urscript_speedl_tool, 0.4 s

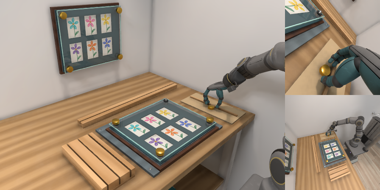R 306 479 873, 0 100 0, -68 0 73, 35, tips 13 15 104, 20 63 105, 5 63 105. Base. Camera 511, 1 45 89, 100 -2 0

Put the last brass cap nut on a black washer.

speedl(in_tool([0.002, 0.002, 0.028, 0.00, 0.00, -0.01]), a=5)
rq_move(144)
set_thumb([0.000, 0.000, 0.000])
set_index([0.000, 0.000, 0.000])
set_middle([0.000, 0.000, 0.000])
set_base([0.000, 0.000, 0.000])
